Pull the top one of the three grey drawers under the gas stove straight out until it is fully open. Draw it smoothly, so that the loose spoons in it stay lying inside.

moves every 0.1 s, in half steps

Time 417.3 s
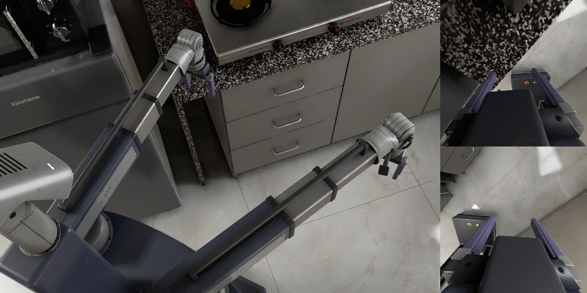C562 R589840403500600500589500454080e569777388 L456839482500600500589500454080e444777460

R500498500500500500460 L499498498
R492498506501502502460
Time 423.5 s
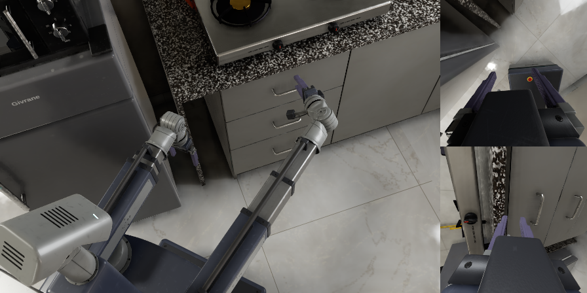C562 R536853496474541587512591461027e538828421 L436890444500600500589500454080e425828422

R500552500e500548500 L500560500e500548500
R500550500e500548500 L500560500e500548500
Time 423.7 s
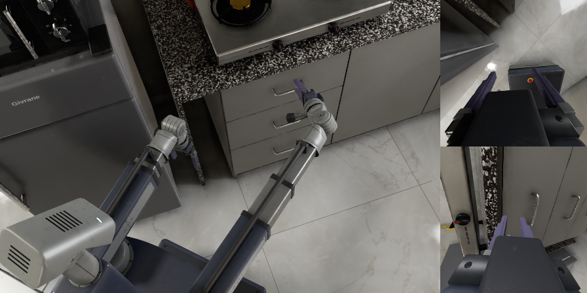C562 R536858496474541587512591461027e538833421 L436895444500600500589500454080e425833422

R500552500e500548500 L500560500e500548500
R499554498e500550500 L499562498e500550500
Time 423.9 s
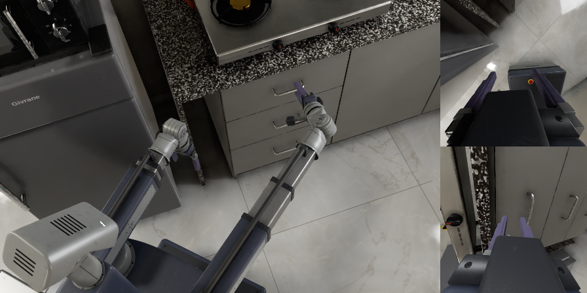C562 R536863496474541587512591461027e538838421 L436900444500600500589500454080e425838422

R499552498e499548498 L500560500e500548500
R499550498e499548498 L500558500e500548500
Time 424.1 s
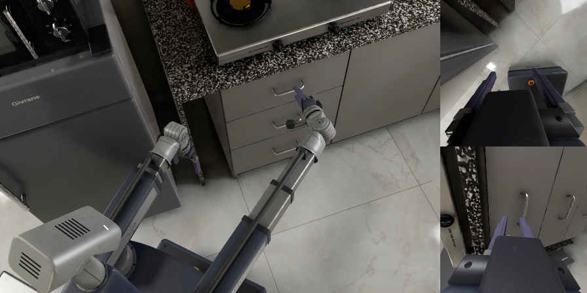C562 R536868496474541587512591461027e538843421 L436905444500600500589500454080e425843422

R500544500e500548497 L500552500e500548500
R500538500e500546497 L500544500e500546500
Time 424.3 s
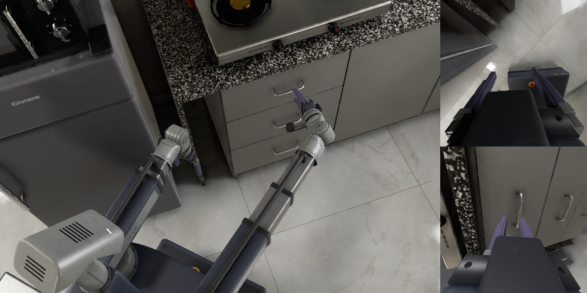C562 R536873496474540588512591461027e538848420 L436910444500600500589500454080e425848422

R500526500e500534497 L500532500e500534500
R500516500e499520498 L500518500e500520500
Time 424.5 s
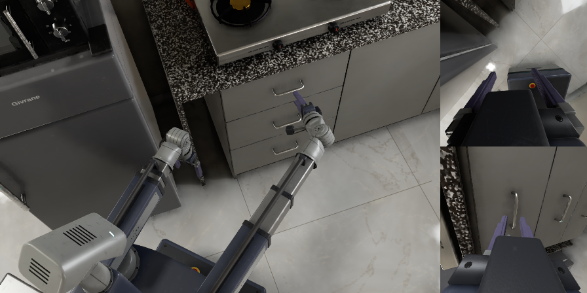C562 R536876496474540588511592462027e538851420 L436914445500600500589500454080e425851422

hold
hold
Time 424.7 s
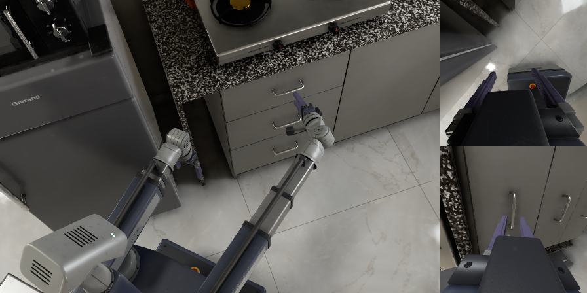C562 R536877496474539588511592462027e538852420 L436915444500600500589500454080e425852422

hold
R493506513497500500500
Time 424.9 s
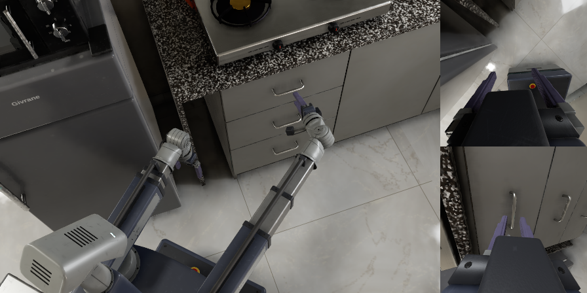C562 R536877496474540588511592462027e538852420 L436915444500600500589500454080e425852422

R487514531493500498500
R479522548489498496500
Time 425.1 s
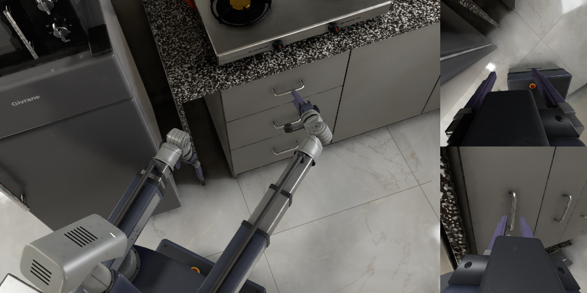C562 R535879500474542587512591459027e538852423 L436915444500600500589500454080e425852422

R479526553486498496500
R481524549486500496500
